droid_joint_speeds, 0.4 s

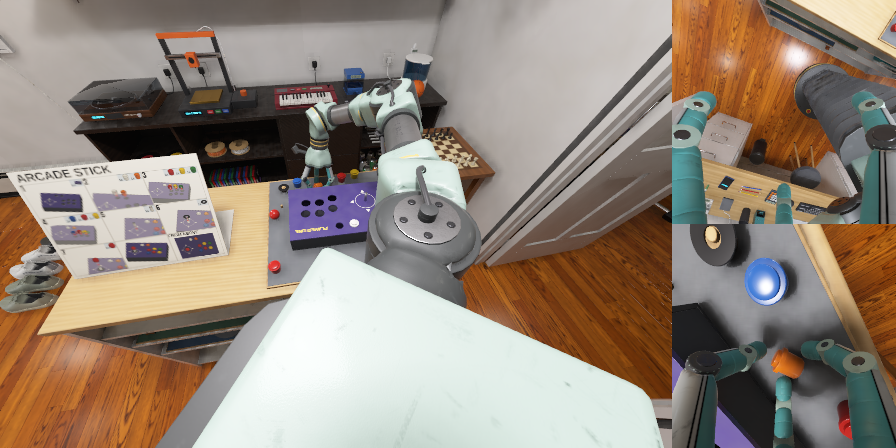R joints 87 74 -115 64 -88 78 -104, 416 -600 33, 1 19 -98, -42 -89 -17, 42, tips 0 -29 146, 25 14 147, -25 14 146. L joints 133 40 -94 98 -106 139 -80, 402 206 473, 0 0 -100, 0 -100 0, 142, tips 0 82 147, 71 -41 147, -71 -41 147. Torso joints 398. Base. Head -62 52. Camera 60 -69 606, 28 -55 -79, -89 -46 0

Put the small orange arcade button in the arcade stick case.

[0.22, 0.02, -0.23, 0.38, -0.47, -0.15, 0.37, 0.71, 0.000, 0.000, 0.000, 0.000, 0.000, 0.000, 0.000, 0.000, 0.000, -0.01, 0.00, 0.00, 0.01, 0.00, 0.00, 0.01, 0.00, 0.000, 0.000, 0.000, 0.000, 0.000, 0.000, 0.000, 0.000, 0.000, 0.002, 0.000, 0.000, 0.000, 0.00, 0.00]
